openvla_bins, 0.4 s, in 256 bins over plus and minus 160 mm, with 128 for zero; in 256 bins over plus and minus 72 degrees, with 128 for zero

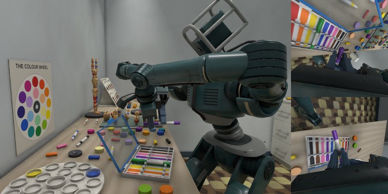R 65 91 714, 7 91 -41, 10 -41 -91, 11. L 18 95 701, 12 75 65, -12 -64 76, 20. Base. Camera 331, 1 -99 -13

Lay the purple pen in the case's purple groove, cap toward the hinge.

128 128 128 128 128 128 1 128 128 128 128 128 128 59 128 128 128
